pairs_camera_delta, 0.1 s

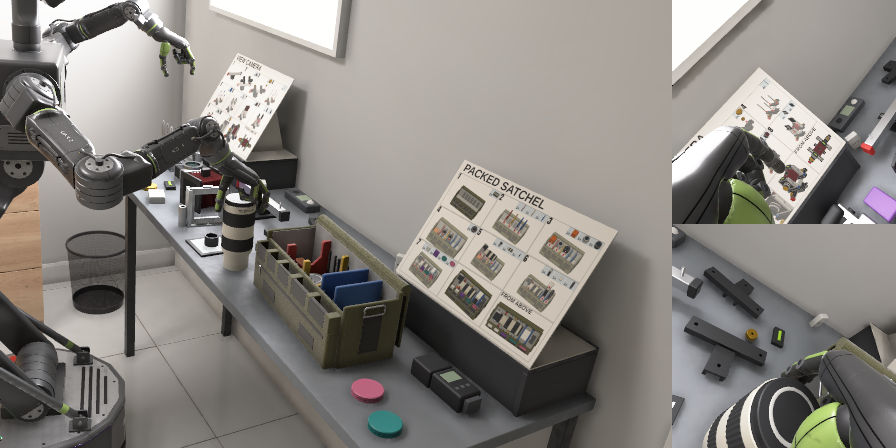R -237 -42 1731, -12 92 38, 93 -3 36, 91, tips 15 -6 124, 23 100 125, 7 100 125, -10 40 66, -22 39 60. L -487 -473 2181, 5 92 38, -99 10 -11, 41, tips 15 -8 124, 15 -85 125, 6 -44 74, -10 -40 66, -22 -39 59. Base. Camera 814, 12 -92 -38

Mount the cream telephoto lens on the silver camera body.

R: position x=+0 y=+0 z=+0 grip=-11 thumb thumb_x=+0 thumb_y=+6 thumb_z=+0 index index_x=+0 index_y=-5 index_z=+0 middle middle_x=-1 middle_y=-5 middle_z=+0 ring ring_x=+0 ring_y=+0 ring_z=+0 little little_x=+0 little_y=+0 little_z=-1 | L: grip=-1 thumb thumb_x=+0 thumb_y=+0 thumb_z=+0 index index_x=+0 index_y=+0 index_z=+0 middle middle_x=+0 middle_y=+0 middle_z=+0 ring ring_x=+0 ring_y=+0 ring_z=+0 little little_x=+0 little_y=+0 little_z=+0 | base forward=+0 left=+0 turn_left=+0.0
